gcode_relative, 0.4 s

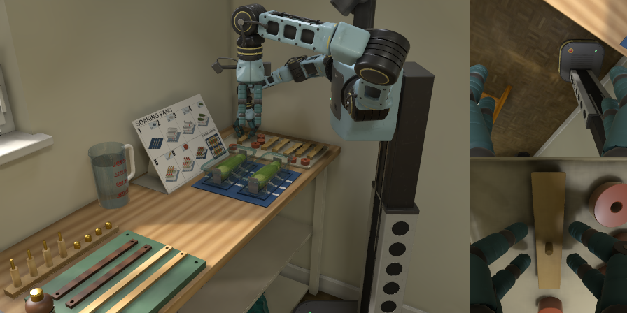R 423 -621 32, 0 0 -100, -89 45 0, 38, tips 18 -27 131, 19 27 131, -19 27 131, -19 -27 131. L 385 339 465, 0 0 -100, 0 -100 0, 112, tips 19 66 131, 19 -66 131, -19 -66 131, -19 66 131. Base. Camera 367 1406 824, 5 -91 -41, -100 -5 -2

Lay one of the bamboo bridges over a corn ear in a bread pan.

T1 G91 G1 X0.0 Y0.1 Z-1.2 A0.0 B0.0 C0.0 S30.6
T1 M100 (thumb) 0.0 6.1 -0.7
T1 M100 (index) 0.0 -5.0 -0.2
T1 M100 (middle) 0.0 -6.1 -0.6
T1 M100 (ring) 0.0 5.5 -0.5
